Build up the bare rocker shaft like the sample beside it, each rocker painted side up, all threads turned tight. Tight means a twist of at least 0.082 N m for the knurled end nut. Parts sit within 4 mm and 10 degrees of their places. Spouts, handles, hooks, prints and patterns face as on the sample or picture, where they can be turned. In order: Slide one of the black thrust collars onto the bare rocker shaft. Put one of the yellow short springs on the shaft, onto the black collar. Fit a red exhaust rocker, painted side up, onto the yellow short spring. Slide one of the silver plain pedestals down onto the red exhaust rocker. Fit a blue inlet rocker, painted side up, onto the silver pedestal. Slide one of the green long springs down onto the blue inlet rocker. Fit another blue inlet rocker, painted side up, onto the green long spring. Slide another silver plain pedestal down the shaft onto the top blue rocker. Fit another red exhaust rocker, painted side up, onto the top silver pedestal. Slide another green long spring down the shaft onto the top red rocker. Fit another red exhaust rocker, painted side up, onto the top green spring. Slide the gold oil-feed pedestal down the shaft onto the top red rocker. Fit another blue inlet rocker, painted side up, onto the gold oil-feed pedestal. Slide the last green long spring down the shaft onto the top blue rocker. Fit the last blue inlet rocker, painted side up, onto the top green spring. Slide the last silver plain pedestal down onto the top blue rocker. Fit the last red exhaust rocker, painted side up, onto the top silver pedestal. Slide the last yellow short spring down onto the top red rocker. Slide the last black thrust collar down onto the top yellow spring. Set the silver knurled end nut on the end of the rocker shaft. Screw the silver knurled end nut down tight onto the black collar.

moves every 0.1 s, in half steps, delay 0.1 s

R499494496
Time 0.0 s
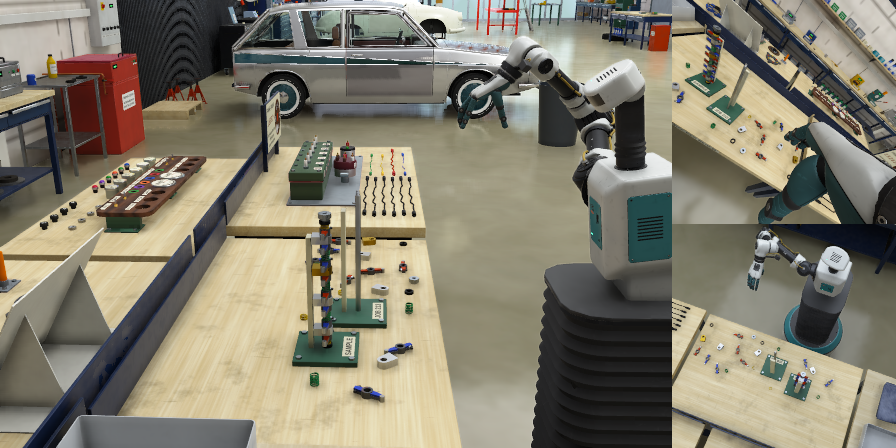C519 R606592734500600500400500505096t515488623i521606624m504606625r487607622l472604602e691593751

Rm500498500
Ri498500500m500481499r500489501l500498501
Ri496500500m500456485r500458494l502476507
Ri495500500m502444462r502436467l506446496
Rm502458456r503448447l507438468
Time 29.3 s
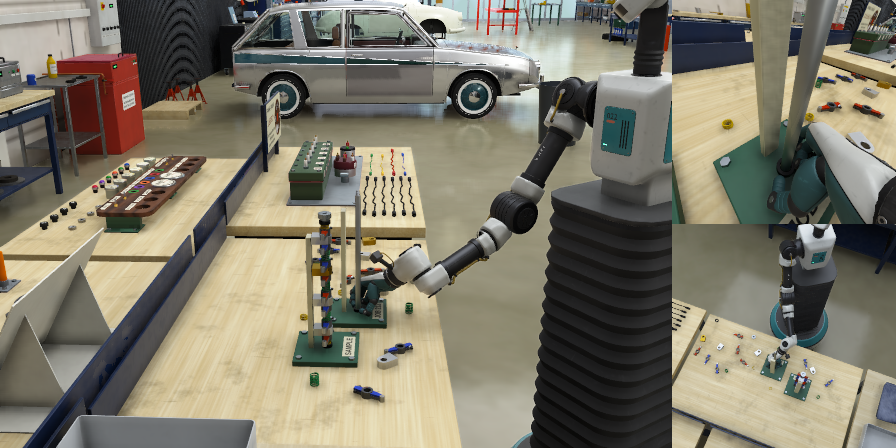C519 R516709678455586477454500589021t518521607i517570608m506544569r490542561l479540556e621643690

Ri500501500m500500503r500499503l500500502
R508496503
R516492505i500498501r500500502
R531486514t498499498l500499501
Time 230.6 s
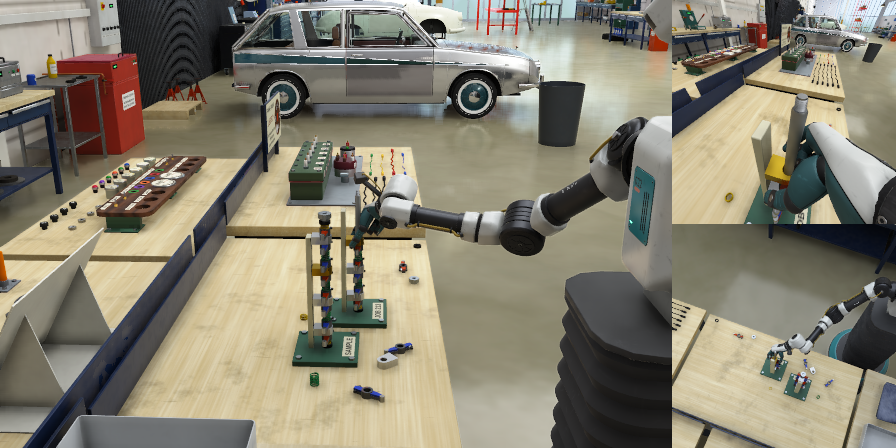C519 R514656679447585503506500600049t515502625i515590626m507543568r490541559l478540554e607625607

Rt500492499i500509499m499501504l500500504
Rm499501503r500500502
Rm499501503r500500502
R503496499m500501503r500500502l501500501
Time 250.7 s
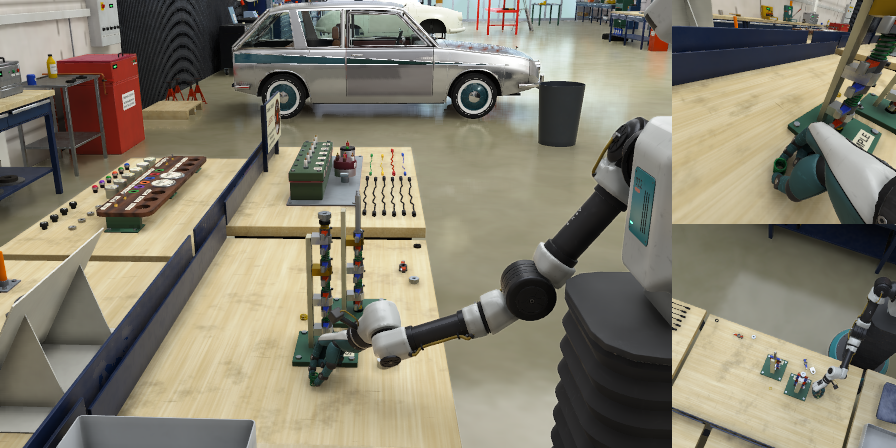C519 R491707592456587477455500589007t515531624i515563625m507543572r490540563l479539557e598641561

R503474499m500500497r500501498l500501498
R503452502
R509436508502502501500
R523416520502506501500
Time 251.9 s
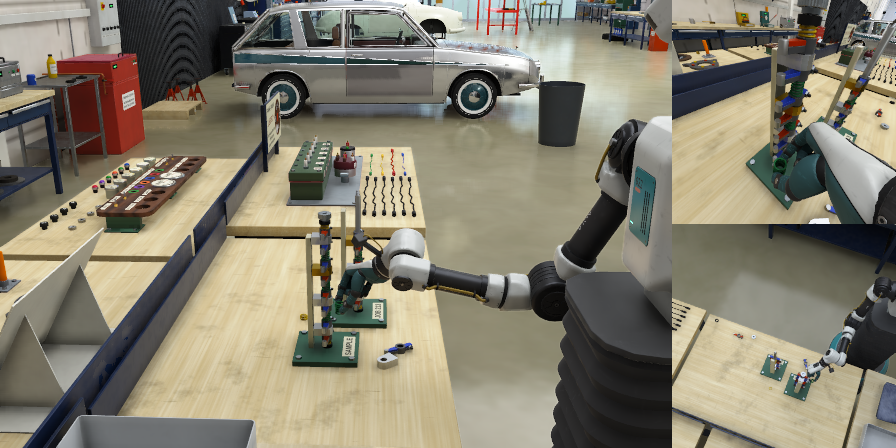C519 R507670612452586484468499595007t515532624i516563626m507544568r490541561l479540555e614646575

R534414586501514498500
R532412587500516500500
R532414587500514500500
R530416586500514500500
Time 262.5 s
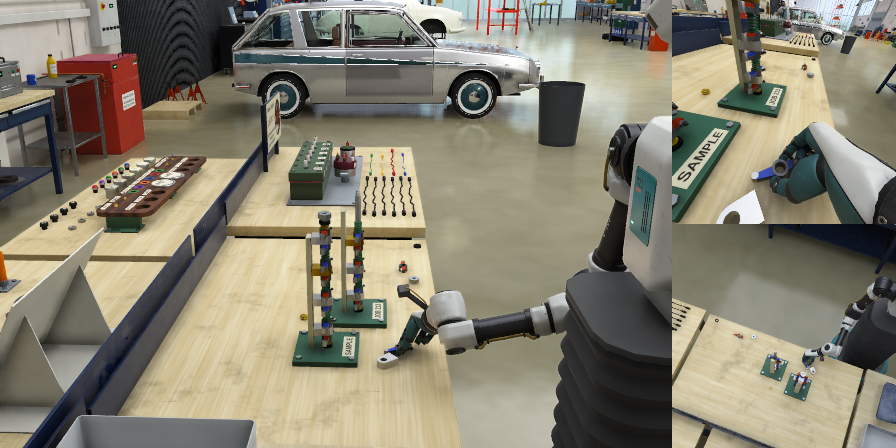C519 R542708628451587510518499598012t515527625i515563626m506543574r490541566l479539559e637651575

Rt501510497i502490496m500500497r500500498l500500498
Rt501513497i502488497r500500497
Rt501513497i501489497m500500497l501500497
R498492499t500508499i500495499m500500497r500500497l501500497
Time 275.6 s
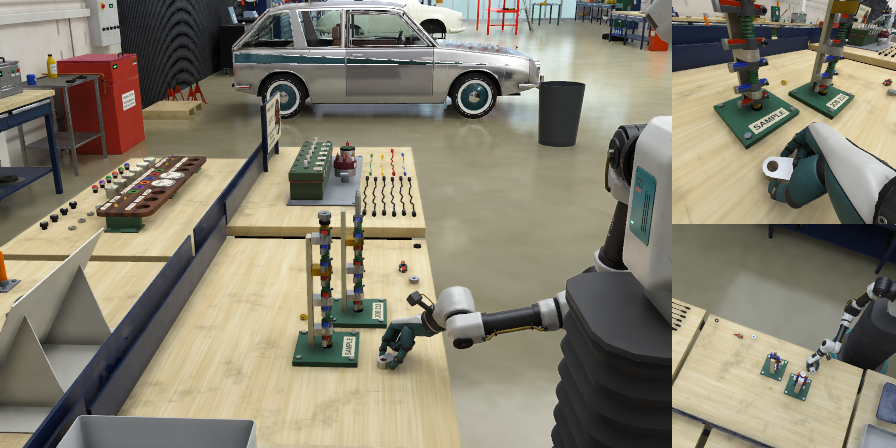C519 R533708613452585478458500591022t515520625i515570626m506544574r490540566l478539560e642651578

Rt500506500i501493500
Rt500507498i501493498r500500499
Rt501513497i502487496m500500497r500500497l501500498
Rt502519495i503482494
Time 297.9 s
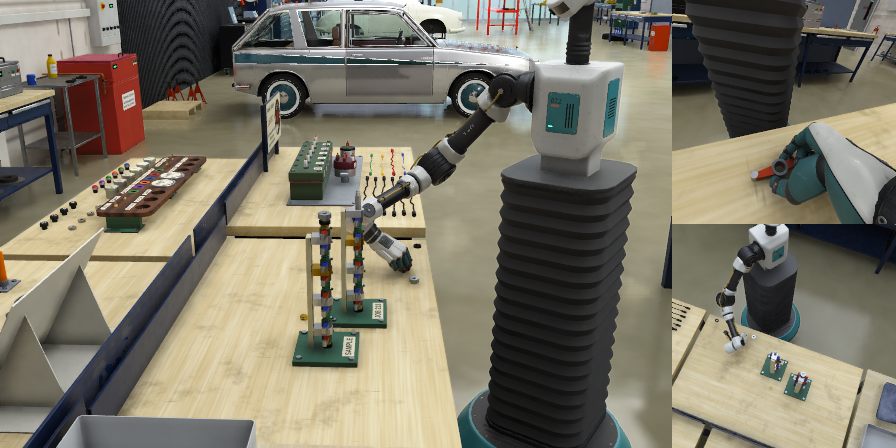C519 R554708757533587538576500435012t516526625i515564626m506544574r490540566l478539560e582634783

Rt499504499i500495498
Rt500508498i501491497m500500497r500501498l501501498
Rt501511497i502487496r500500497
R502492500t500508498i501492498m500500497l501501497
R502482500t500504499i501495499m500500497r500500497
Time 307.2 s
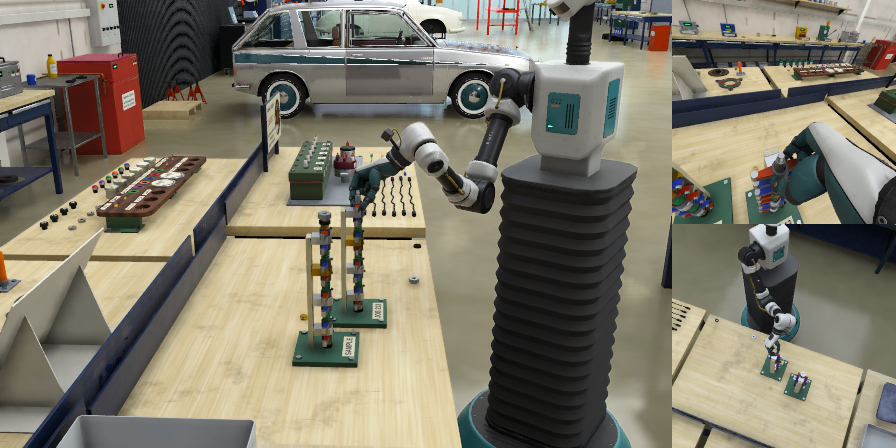C519 R517632679466587464427500568011t516528624i515563626m506545563r490543556l478542551e600640721

Rt500498500i500502500
Rt500496500i500504500
Rt500490500i500513499m500500502r500499502l500499501
Ri500513499m500497504r500499504l501498505
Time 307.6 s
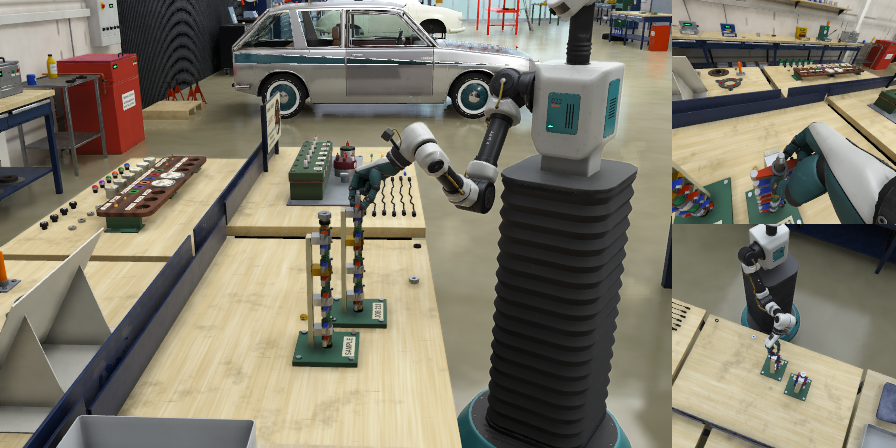C519 R517632679466587464427500568016t516525624i515566626m506545563r490543556l478542551e600640721

Rt500494500i500509500m500498507l500499503
Rm500499508r500499506l501498506
hold
Ri500499500m500501504r500499505
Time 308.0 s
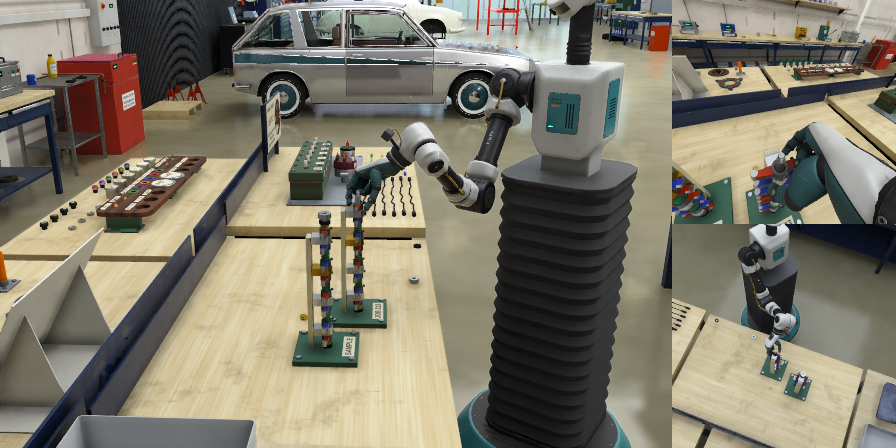C519 R517632679466587464427500568028t516517624i515577626m506543571r490541562l478540556e600639721

R502492502r500500502l500500502
R502486502m500500502r500500502
R506474504
R515464509
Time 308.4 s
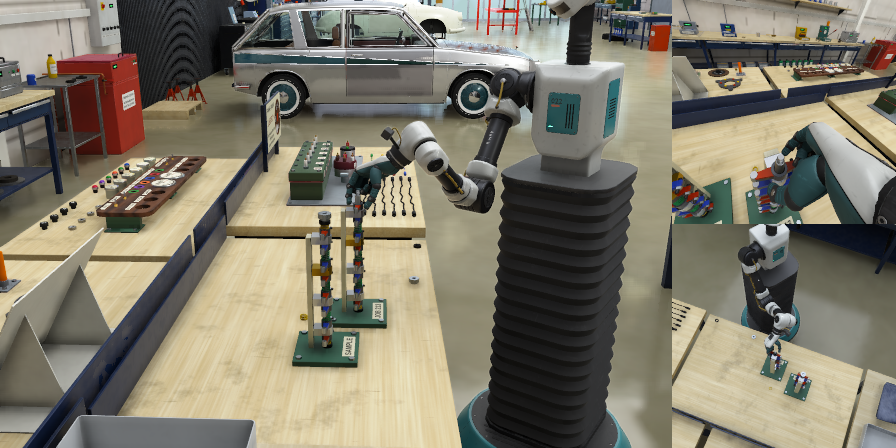C519 R517631679466587464427500568028t516517624i515576625m506543574r490541566l478539559e600639721

R525462516
R536470523
R532476528
R518476529500496500500
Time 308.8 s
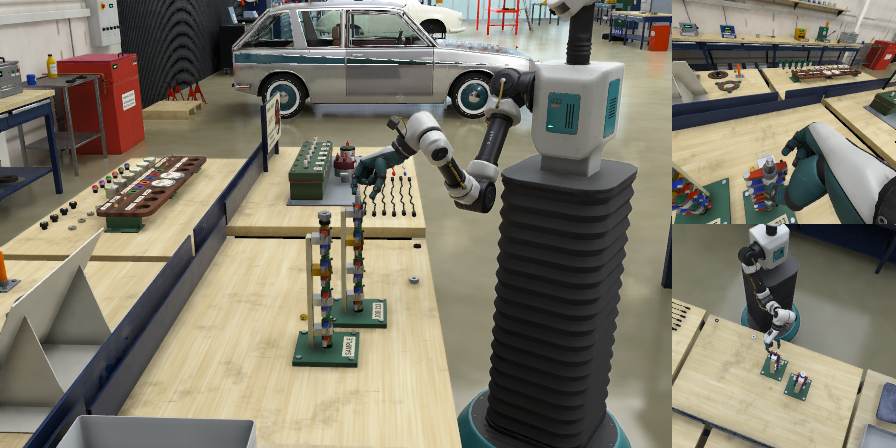C519 R522625683466587464427500568028t516517624i515576625m506543574r490541566l478539559e601639720

R498470530500494500500
R484464533500490500500
R482462531500490500500
R486468525
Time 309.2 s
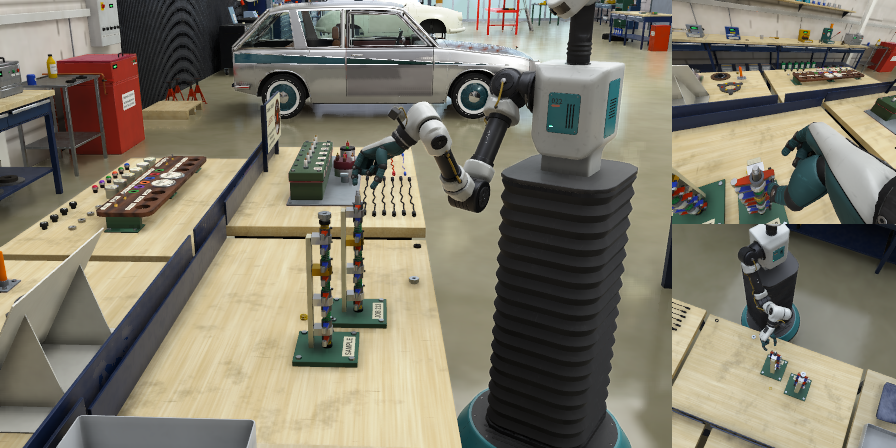C519 R521620688468587462424500565028t516517624i515576625m506543574r490541566l478539559e597639723

R495478516500496502500
R501488508
hold
R502496500500500500500
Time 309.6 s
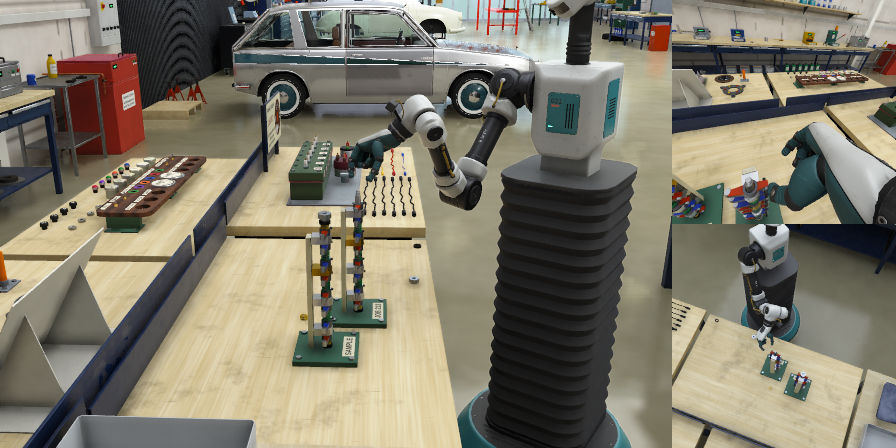C519 R519617691468586461422499562028t516517624i515576625m506543574r490541566l478539559e592638727

R502496500
hold
B505500505
B514501514
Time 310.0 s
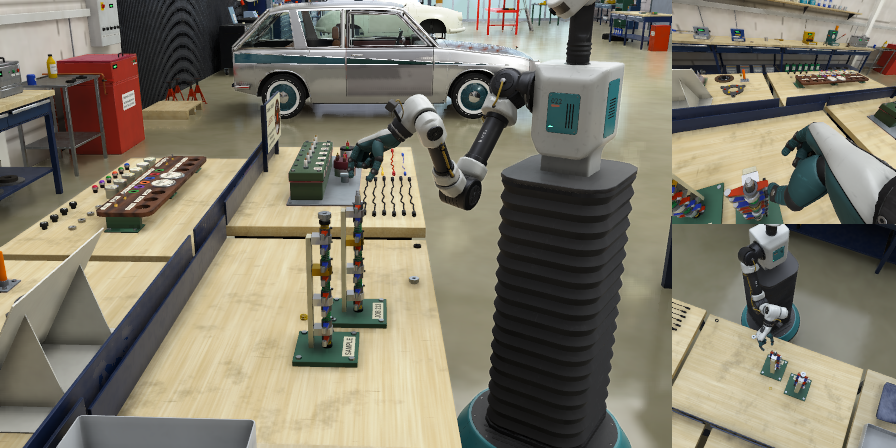C519 R519617691468586461422500562028t516517624i515576625m506543574r490541566l478539559e592638727

B525503523
B534504531
B541505537
B544506540
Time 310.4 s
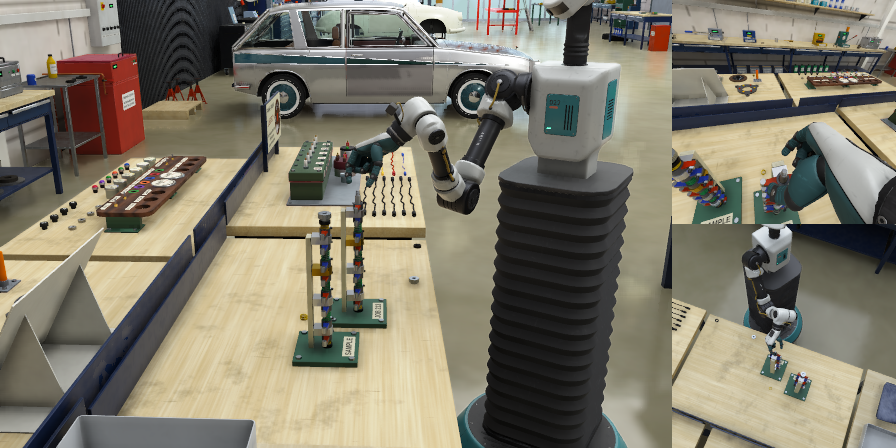C519 R517616672471586459418500557028t516517624i515576625m506543574r490541566l478539559e588638714

B544506540
B540506538
B534505533
B525503524
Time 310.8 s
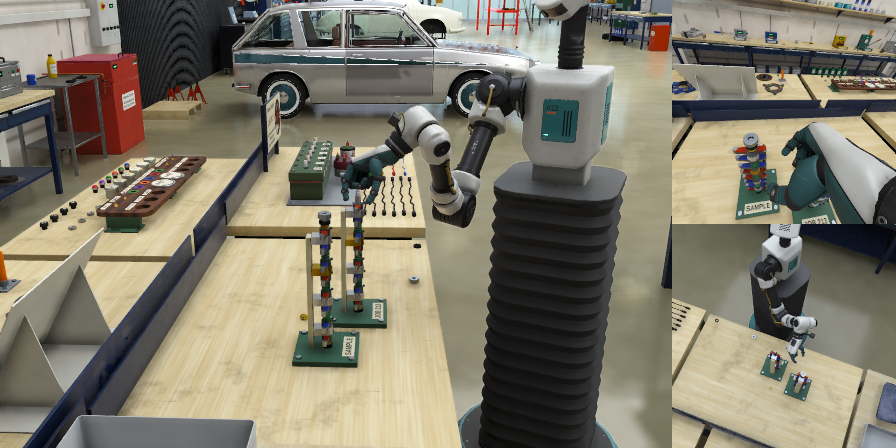C519 R516617638476587456412500547028t516517624i515576625m506543574r490541566l478539559e582638690

B516501515
hold
hold
hold
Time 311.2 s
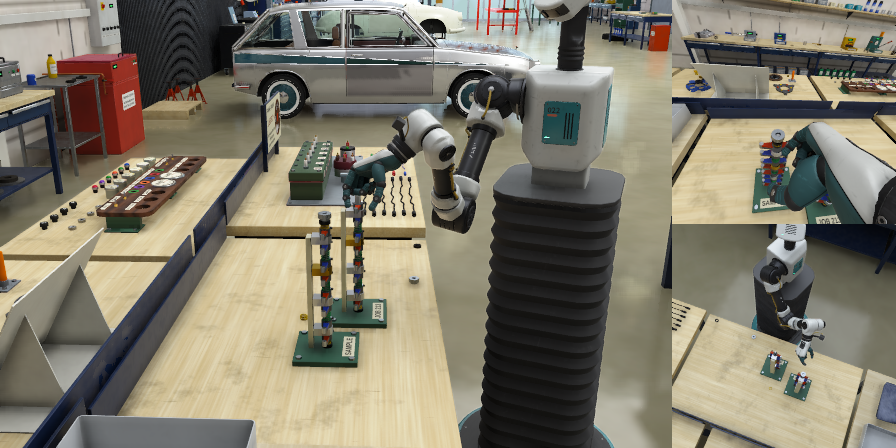C519 R517617629478587455410500544028t516517624i515576625m506543574r490541566l478539559e580638680

hold
hold
hold
hold
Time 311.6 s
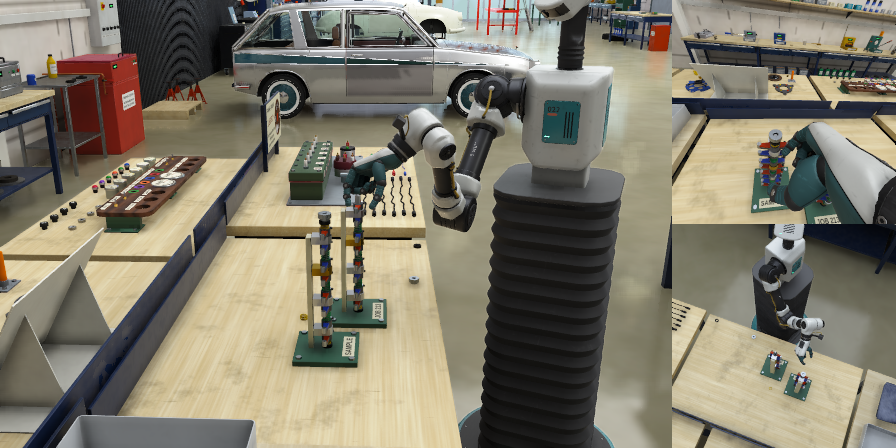C519 R517617629478586455410500544028t516517624i515576625m506543574r490541566l478539559e580638679

hold
hold
R499498506500498500500
R492504511500496500500
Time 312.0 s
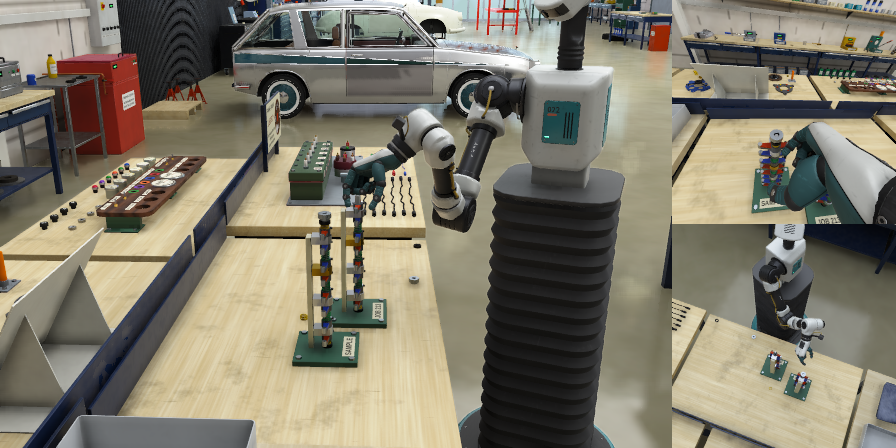C519 R517617629478586455410500544028t516517624i515576625m506543574r490541566l478539559e580638679

R479512521500492500500
R467520531500486500500
R453526546500480500500
R446532553500476500500
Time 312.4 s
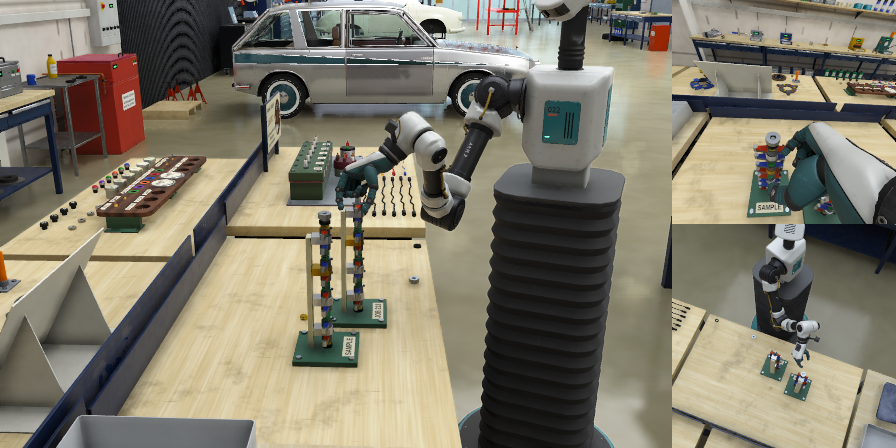C519 R512620633481587454407500538028t516517624i515576625m506543574r490541566l478539559e574639688

R442532550500476500500
R445530540498478500500
R449528533498480500500
R443532528500478500500
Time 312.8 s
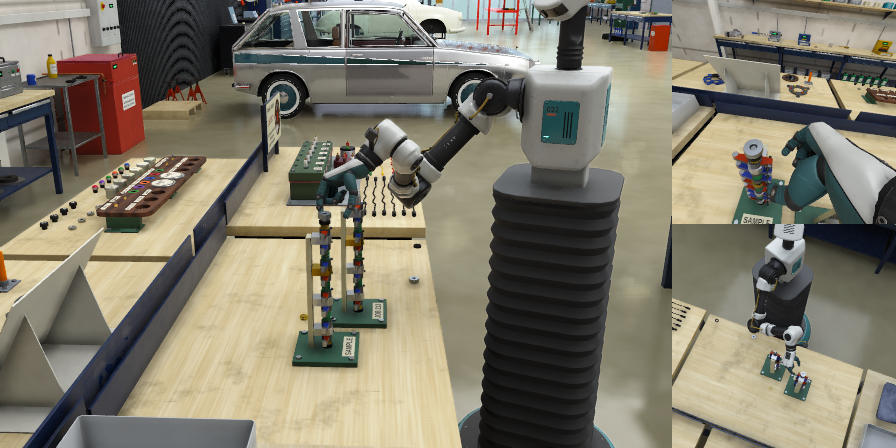C519 R501627642488586451403500523028t516517624i515576625m506543574r490541566l478539559e555633720

R434534521500474500500
R421538513500470500500
R408542505500466500500t499501500
R406544504500464500500
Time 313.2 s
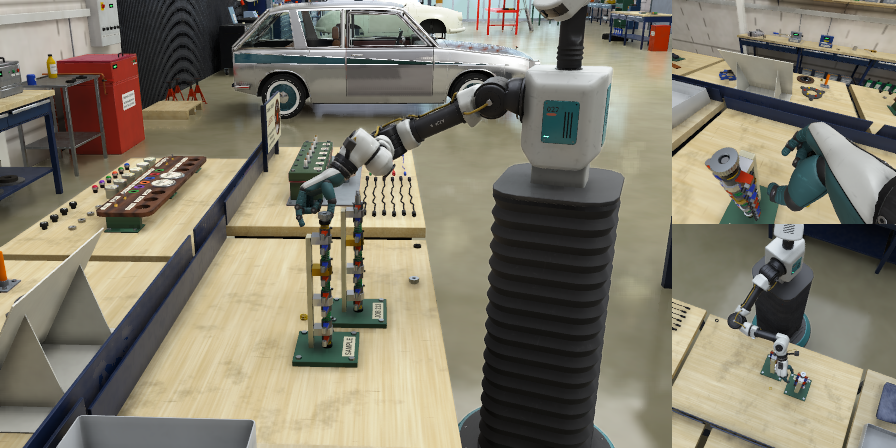C519 R488634646497587450400500506028t516517624i515576625m506543574r490541566l478539559e541607745

R416544508498466500500
R433548518498468502500
R449554527498470502500
R466566537500470502500
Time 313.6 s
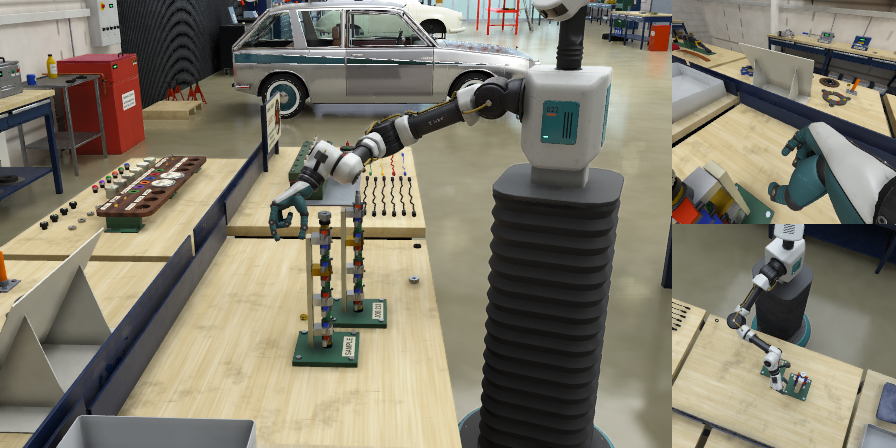C519 R473644648509586451401501483027t515518624i515576625m506543574r490541566l478539559e539603745

R481580548500470502500
R494594554500470502500
R504600557500472502500
R516604557500474500500
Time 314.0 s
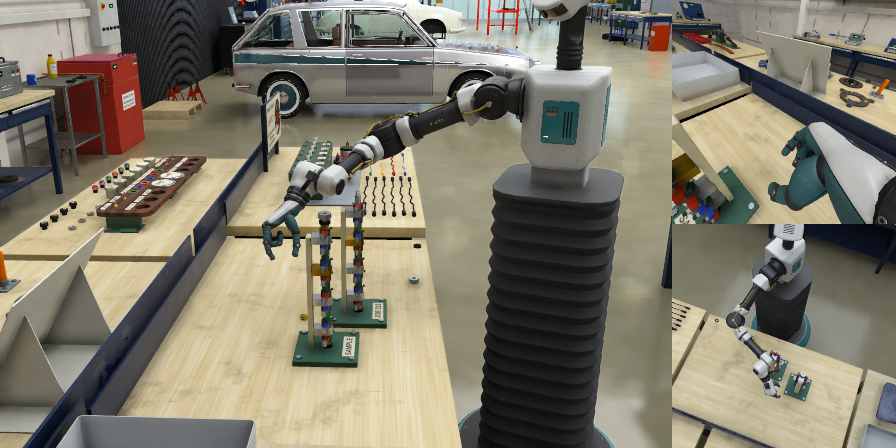C519 R470660658519586453407500463027t515518624i515576625m506543574r490541566l478539559e540604747

R524602554500476500500
R531602551502478500500
R534596545502482502500
R533586539502484502500
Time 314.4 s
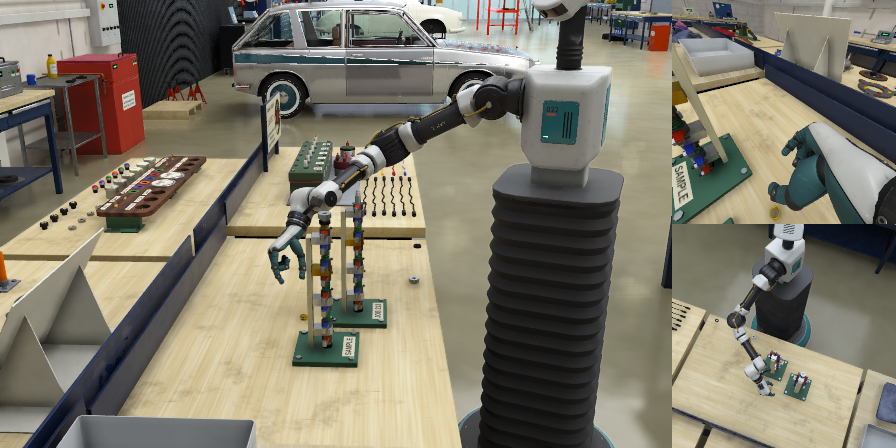C519 R474681668526586457414500450027t515518624i515576625m506543574r490541566l478539559e543610747

R531576535500486500500
R526562528500486500500
R521550521500490500500
R516534515502492502500
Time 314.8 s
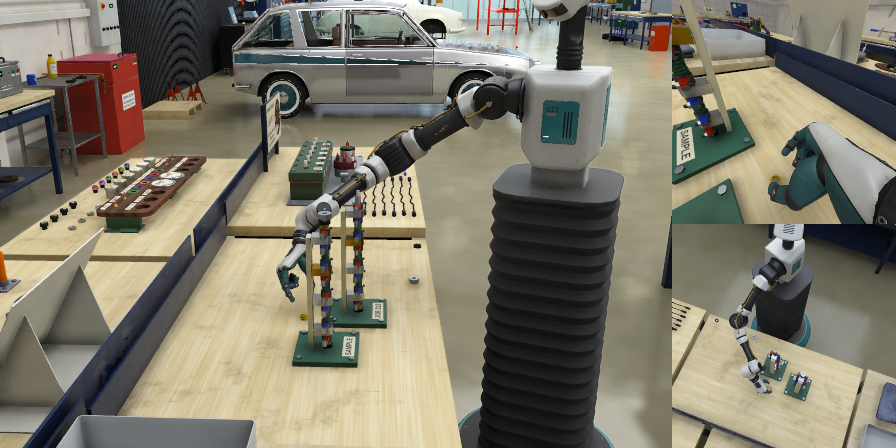C519 R479696675529586459419500442027t515518624i515576625m506543574r490541566l478539559e546616745

R513522510
R509510505
R506502503500498500500
hold
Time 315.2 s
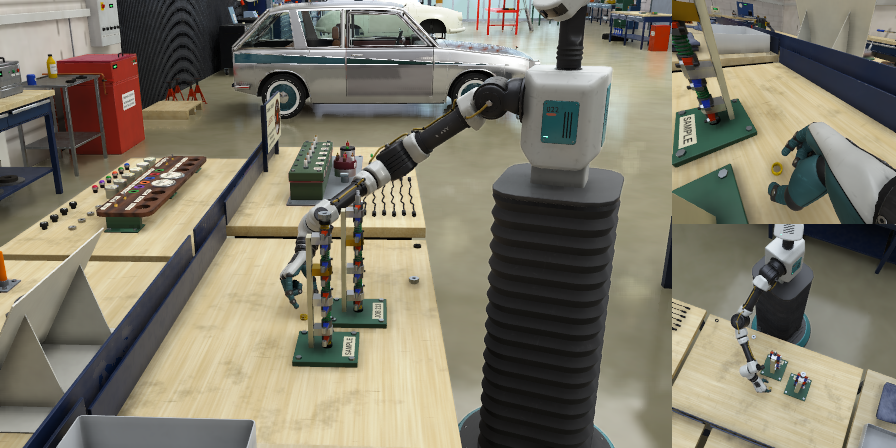C519 R481700677530587460420500440027t515518624i515576625m506543574r490541566l478539559e548619743

hold
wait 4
R503494496
hold
hold
